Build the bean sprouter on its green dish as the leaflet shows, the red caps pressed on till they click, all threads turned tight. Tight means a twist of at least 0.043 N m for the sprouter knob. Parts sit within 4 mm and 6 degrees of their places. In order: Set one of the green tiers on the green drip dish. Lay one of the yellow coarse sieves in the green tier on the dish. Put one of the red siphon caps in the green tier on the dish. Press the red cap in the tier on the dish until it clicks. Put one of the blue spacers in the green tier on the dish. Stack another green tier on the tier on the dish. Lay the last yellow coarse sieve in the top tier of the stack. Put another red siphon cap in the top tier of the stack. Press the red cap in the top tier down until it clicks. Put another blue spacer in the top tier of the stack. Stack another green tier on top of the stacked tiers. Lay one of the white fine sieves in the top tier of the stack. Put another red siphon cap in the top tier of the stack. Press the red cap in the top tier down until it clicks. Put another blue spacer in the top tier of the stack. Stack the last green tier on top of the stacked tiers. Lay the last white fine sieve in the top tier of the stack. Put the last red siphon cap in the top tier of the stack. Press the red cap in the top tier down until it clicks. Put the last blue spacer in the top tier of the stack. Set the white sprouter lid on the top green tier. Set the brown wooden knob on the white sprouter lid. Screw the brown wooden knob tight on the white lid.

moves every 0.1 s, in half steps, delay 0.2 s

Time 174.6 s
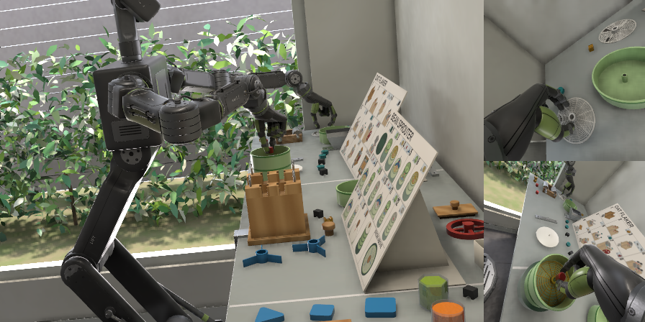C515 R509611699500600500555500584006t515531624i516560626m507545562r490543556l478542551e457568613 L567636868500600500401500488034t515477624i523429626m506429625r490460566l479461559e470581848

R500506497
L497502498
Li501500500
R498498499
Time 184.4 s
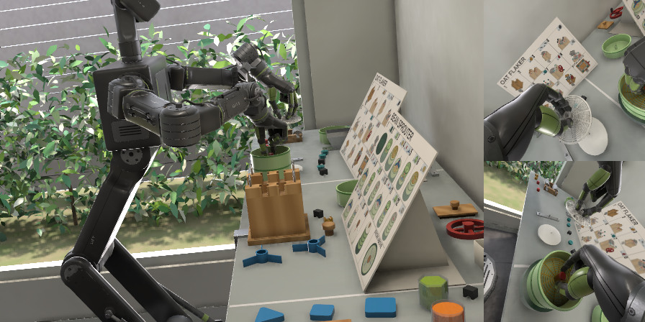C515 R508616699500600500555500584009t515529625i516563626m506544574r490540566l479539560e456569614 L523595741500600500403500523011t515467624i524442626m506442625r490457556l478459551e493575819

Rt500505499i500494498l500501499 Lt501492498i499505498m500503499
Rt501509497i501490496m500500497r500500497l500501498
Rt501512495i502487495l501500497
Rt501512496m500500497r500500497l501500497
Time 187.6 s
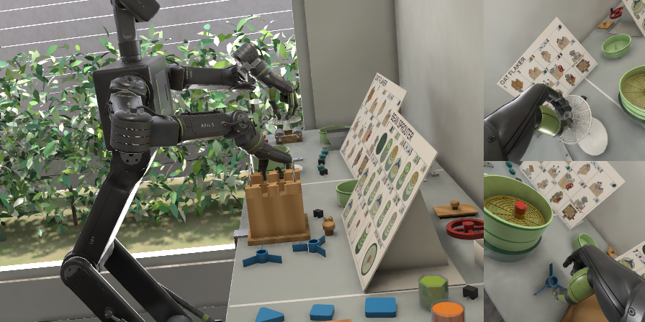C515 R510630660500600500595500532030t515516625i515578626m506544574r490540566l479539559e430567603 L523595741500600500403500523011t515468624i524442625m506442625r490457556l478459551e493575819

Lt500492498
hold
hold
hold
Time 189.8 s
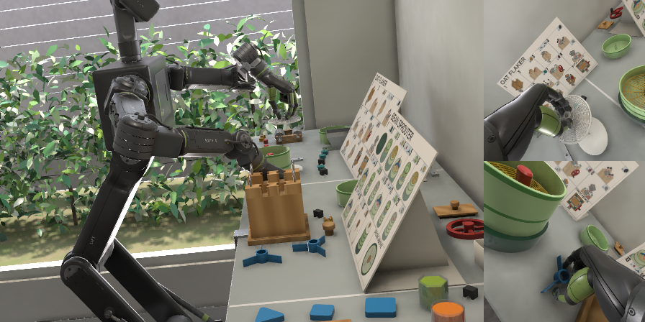C515 R510642659500600500595500533030t515515624i515577625m506544574r490540566l479539559e432571604 L523595741500600500403500523011t514468624i524442625m506442625r490457556l478459551e493575819

R494486501i500494500 L491436515e504458511
R496488502t500504500i500494500 L484414521e503424515
Rt500504500i500494500e500500500 L483402525e496398525
Rt500504500i500494500 L483402525e487394530
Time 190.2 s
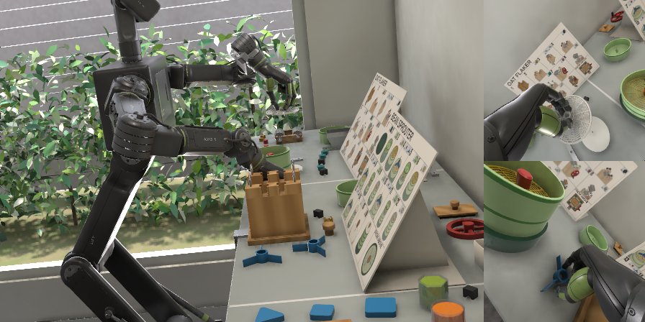C515 R509641659500600500595500533022t515521625i515572626m506544574r490540566l479539559e431570603 L522586744500600500403500523011t514468624i524442625m506442625r490457556l478459551e493570820

Rt500505500i500494500 L486416522e486422517
Rt500505500i500494500e506494499 L491438515e490450510
Rt500501500i500498500 L494464511e492470507
Rt500504498i501494498r500500499 L498484506
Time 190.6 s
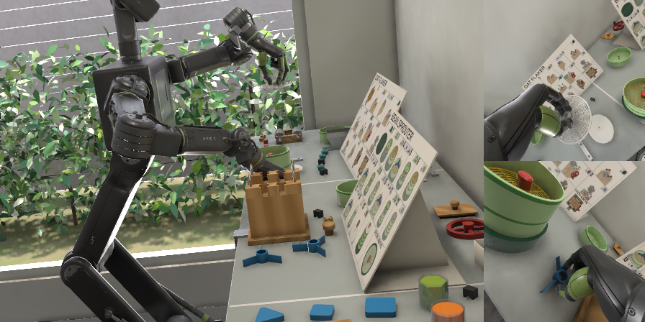C515 R509641659500600500595500533014t515525625i515566626m506544574r490540566l479539559e431570603 L519567748500600500403500523011t514468624i524442625m506442625r490457556l478459551e491549825

R498488503t501509498i502490497m500500497r500500497l500500498
R498472503t501513497i502488496l501500497
R498448503i501490497m500500497r500500497 L496498502
R497428508500504500500i501489497m500500497r500500497l501501498
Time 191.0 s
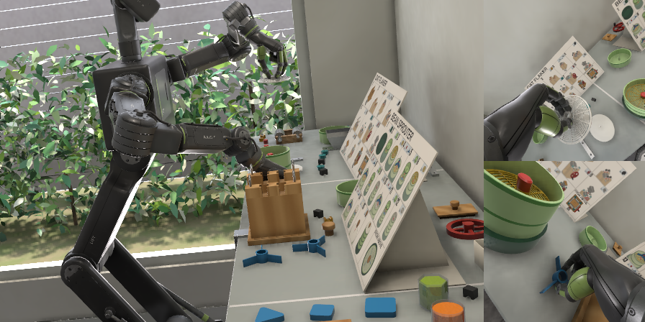C515 R509639659500600500595500532013t515526624i515564625m507544573r490540564l479539558e431569603 L519564749500600500403500523011t514468624i524442625m506442625r490457556l478459551e490545825

R497412513500510500500m500500497l501500498
R496404518499514502500m500500497r500500497l500500498
R497400520499516502500
R497400520500516500500m500500497r500501497l500500498
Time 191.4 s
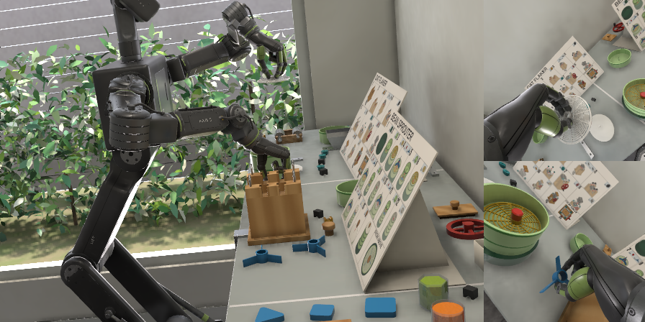C515 R509623661500600500596500528012t515526624i515564625m507544569r490540561l479540555e430565602 L518564749500600500403500523011t514468624i524442625m506442625r490457556l478459551e490545825

R496412535500518500500
R494436556500518500500m500500497r500501498l500501498
R495464578499518502500 Lt503489497
R497488594499518502500m500501498r500501498e608504546
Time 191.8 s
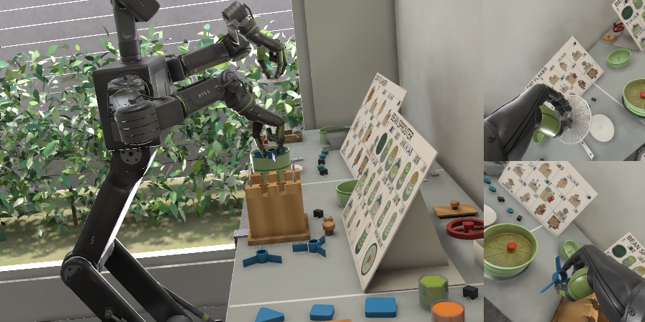C515 R509603667500600500599500514012t515526624i515564625m507544566r490541558l479540553e435562603 L519564749500600500403500523011t514468624i524442625m506442625r490457556l478459551e490545825

R498506600500518500500e610504558
R495514598500518500500m500501499r499501499l500501499e605508567
R493516583500514500500 Lt502492498m500503499
R493512561500510500500
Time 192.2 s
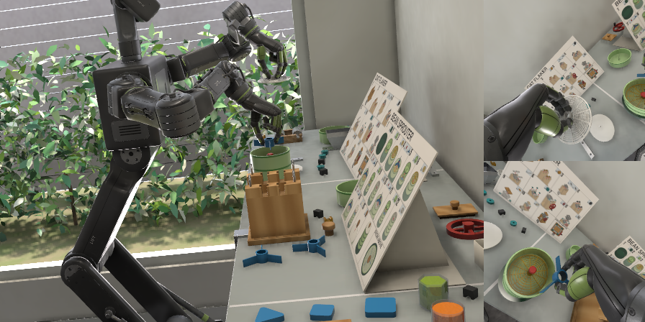C515 R509602687500600500600500501013t515526624i515564625m507545563r490542556l478541552e456563613 L519563749500600500403500523010t515468624i524442625m506442625r490457556l478459551e490545825

R496504535500506500500
R497502513
hold
hold
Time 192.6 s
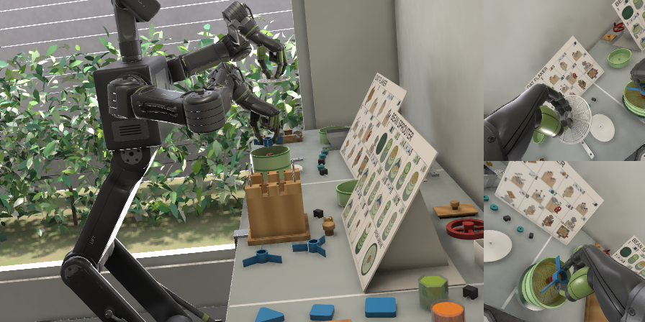C515 R508604699500600500600500494013t515526624i515564625m507545563r489542556l478542551e470565624 L519564749500600500403500523011t515468624i524442625m506442625r490457556l478459551e490545825

hold
hold
hold
hold
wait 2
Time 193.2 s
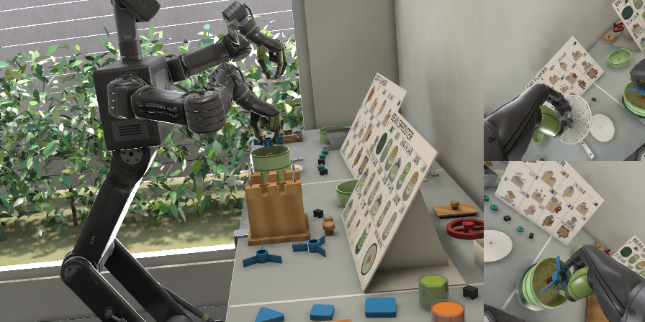C515 R508604698500600500600500494013t515526624i515564625m507545563r489542556l478542551e471565625 L519564749500600500403500523011t515468624i524442625m506442625r490457556l478459551e490545825

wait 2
R498520499500502500500
R500540497500504500500
R500546497
R498542499
R497534500
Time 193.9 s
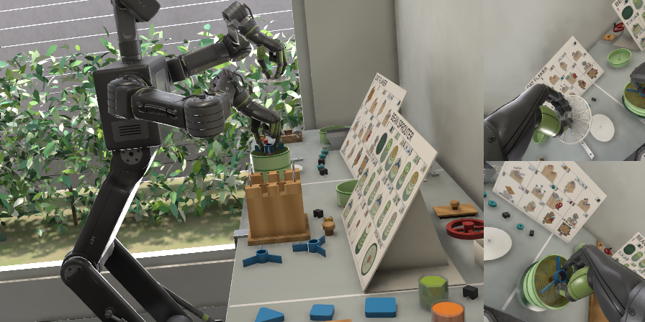C515 R508610698499600500600501493013t515526624i515564625m507545563r489542556l478542551e470568624 L519564749500600500403500523011t515468624i524442625m506442625r490457556l478459551e490545825

R499522502
R499510502 Lt501492498
hold
hold
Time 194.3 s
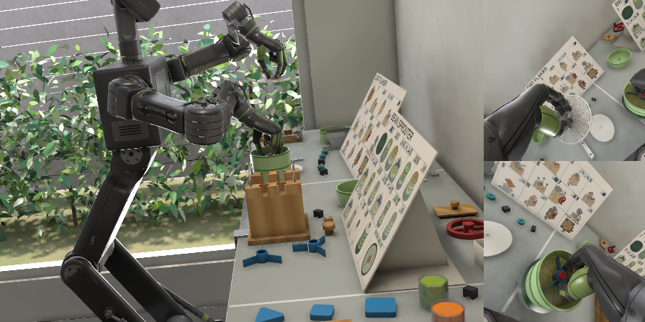C515 R508617698500600500600500492013t515526624i515564625m507545563r489542556l478542551e469572624 L519564749500600500403500523011t515468624i524442625m506442625r490457556l478459551e490545825

Rt501506499i501494499
Rt500499500i500499500
Rt500498500i500502500
Rt500496500i500504500
Rt500493500i500510500m500500502r500499502l500499501
Rt500495500m500499506r501497503l501497503
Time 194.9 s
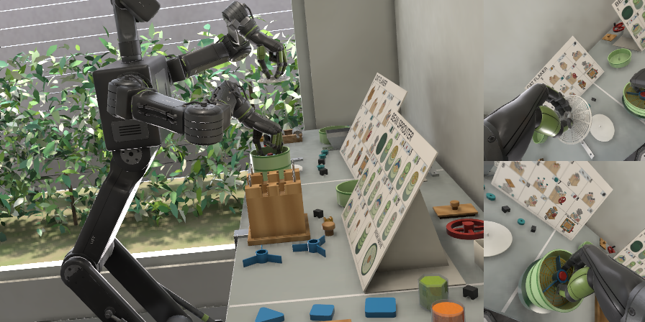C515 R508617698500600500600500492015t515524624i515565626m507545563r489542556l478542551e469572624 L519564749500600500403500523011t515468624i524442625m506442625r490457556l478459551e490545825

Rt500498500i500505500m500498508r500499506l501498505
Rm499499507r500500504l501499503
R497484500m499500505r500500503l500500502
R498460499r500500502l500500502e504474498
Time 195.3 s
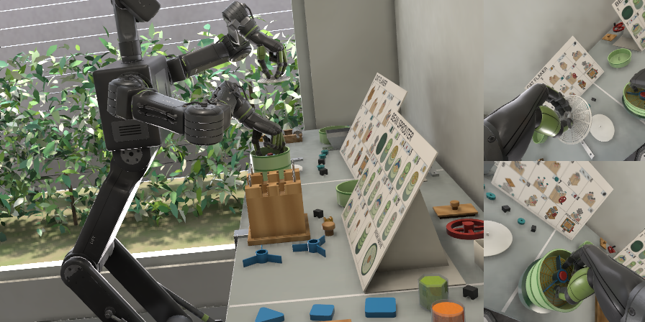C515 R508617698500600500600500492025t515519624i515574626m507544569r490540560l478539554e469572624 L519564749500600500403500523011t515468624i524442625m506442625r490457556l478459551e490545825

R513444490m500500502r500500502
R535442474500504500500r500500502l501500502
R556460457500506500500r500500502l501500502
R573488445500506500500r500500502
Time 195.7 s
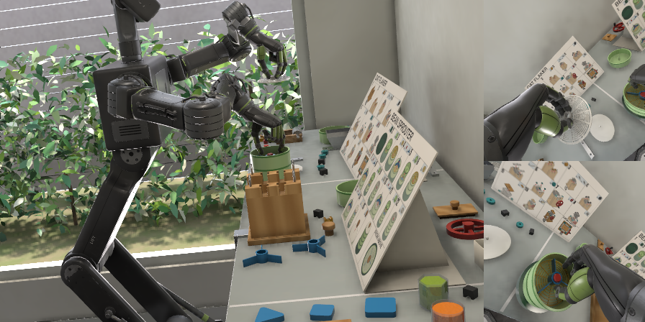C515 R509612698500600500600500493024t515519624i515574626m506544573r490540563l478539557e469568624 L519564749500600500403500523011t515468624i524442625m506442625r490457556l478459551e490545825

R579510440501506498500r500500502l500500501
R581518439501506498500l500500501
R582522440500508500500e497504498
R581526441498508499500e503502502
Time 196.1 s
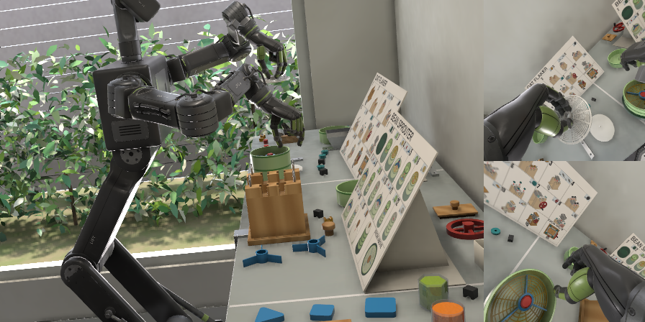C515 R525607686499600500599501488024t515519624i515574626m506543574r490540566l479539559e466566620 L519564749500600500403500523011t515468624i524442625m506442625r490457556l478459551e490545825

R580530443500506497500
R578536442500506497500
R577538443500508497500
R573542448501508498500
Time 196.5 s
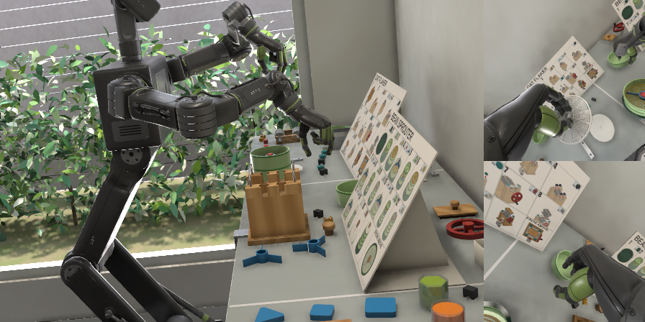C515 R543613672499600500599501483024t515519624i515574626m506543574r490540566l479539560e466567620 L519564749500600500403500523011t515468624i524442625m506442625r490457556l478459551e490545825

R559538457500506500500
R542528469498504499500
R525518484
hold
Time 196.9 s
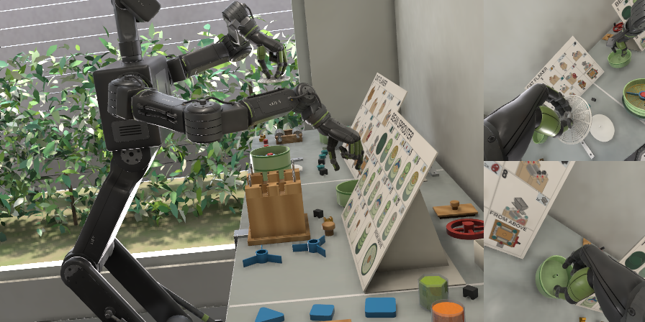C515 R559621660499600500597501478024t515519624i515574626m506543574r490540566l479539560e470571625 L519564749500600500403500523011t515468624i524442625m506442625r490457556l478459551e490545825

hold
hold
hold
Rt500499500i500503500m500500501
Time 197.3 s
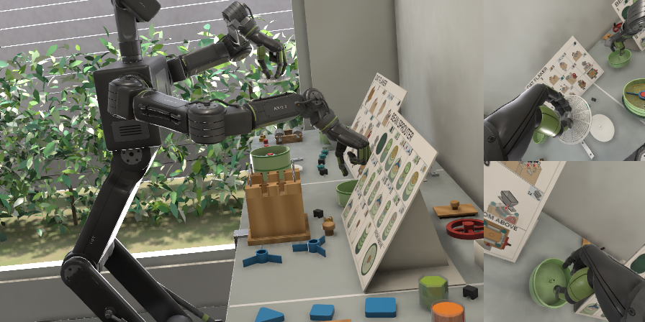C515 R563624658500600500597500477024t515519624i515574626m506543574r490540566l479539560e471572626 L519564749500600500403500523011t515468624i524442625m506442625r490457556l478459551e490545825

Rt500486501i500517498m499503510r500499505l500500501
Rt500465497i501535493m498527535r498509529l501500515
Rt500453486i502546484m498565538r496544547l497521540
Rt500460482i503533487m499578520r496581533l492563538
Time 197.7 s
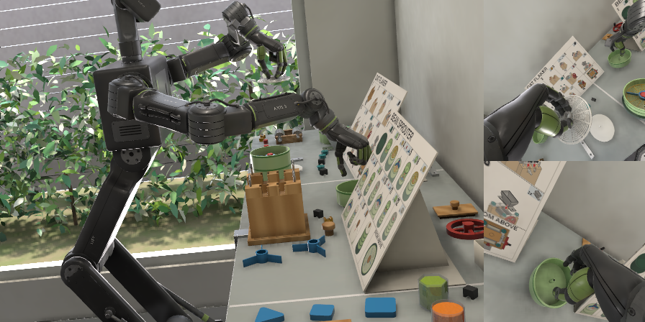C515 R563624658500600500597500477039t515511625i515585625m505545581r490539570l479539561e471572626 L519564749500600500403500523011t515468624i524442625m506442625r490457556l478459551e490545825

Ri503517491m500556500r498578507l490583507
Rt500492493i504508494r502542493l491562484
Rt500497497i503505496m500510496r502516493l498527480
Rm500506497r501507496l501507492
